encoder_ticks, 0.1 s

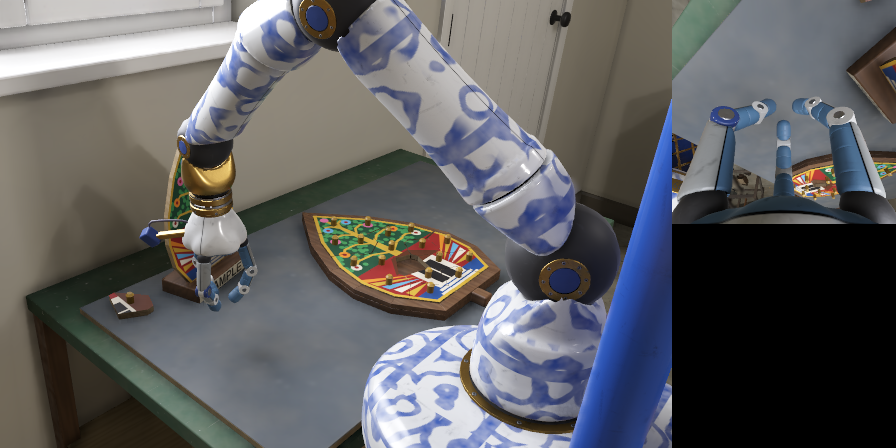R joints -28 42 -24 101 19 43 60, 525 65 91, -2 -6 -100, 43 -90 4, 23, tips 0 -19 147, 17 10 147, -17 9 147. Torso joints 509. Base. Camera -137 612 653, 56 -69 -45, -76 -65 6
1735,2525,1775,3193,2259,2541,2730,23,0,-19,147,17,10,147,-17,9,147,509,0,0,2048

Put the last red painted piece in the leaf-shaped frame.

1724,2617,1762,3015,2282,2632,2843,23,0,-20,147,17,10,147,-17,9,147,509,0,0,2048
